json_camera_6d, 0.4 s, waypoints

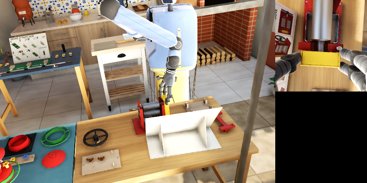R 178 41 1532, -14 88 46, -18 -48 86, 74, tips 0 -50 176, 15 46 178, -15 47 177. Base. Camera 1039, -11 -85 -52
{"arm": {"position": [0.178, 0.041, 1.532], "rotation": [-0.974, -0.041, -0.223, -0.176, -0.480, 0.860], "gripper": 0.074, "thumb": [0.000, -0.050, 0.176], "index": [0.015, 0.046, 0.178], "middle": [-0.015, 0.047, 0.177]}, "base": [0.000, 0.000, 0.000]}

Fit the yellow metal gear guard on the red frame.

{"arm": {"position": [0.180, 0.040, 1.533], "rotation": [-0.974, -0.045, -0.222, -0.173, -0.486, 0.857], "gripper": 0.059, "thumb": [0.000, -0.024, 0.172], "index": [0.015, 0.026, 0.175], "middle": [-0.015, 0.026, 0.174]}, "base": [0.000, 0.000, 0.000]}
